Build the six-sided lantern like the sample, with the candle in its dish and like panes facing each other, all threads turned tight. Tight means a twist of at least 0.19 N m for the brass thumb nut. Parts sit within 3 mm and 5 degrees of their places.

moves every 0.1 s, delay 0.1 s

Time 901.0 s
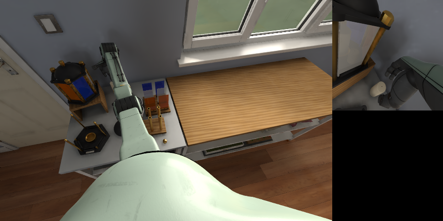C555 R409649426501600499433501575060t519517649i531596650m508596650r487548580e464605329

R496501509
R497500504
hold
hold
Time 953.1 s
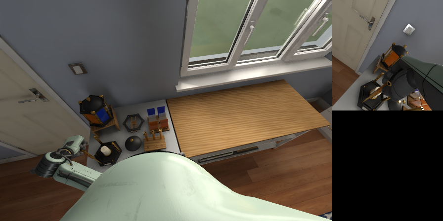C555 R384682312498600504478496598006t519542648i531566650m508569650r487552567e471658254

R501508500
R500518500
R500529500
R501537500
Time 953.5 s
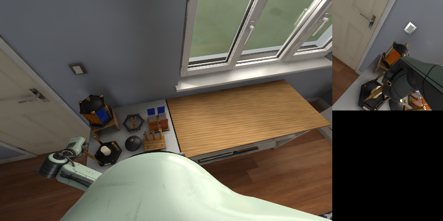C555 R384688312498600504478496598006t519542648i531566650m508569650r487552567e473659253

R501539500
R500540499
R500540499
R500536500
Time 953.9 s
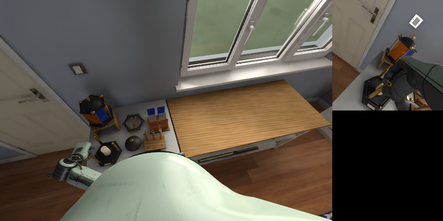C555 R384708312499600504478496598006t519542648i531566650m508569650r487552567e477660252

R500531500
R501523500
R501515500
R500507500
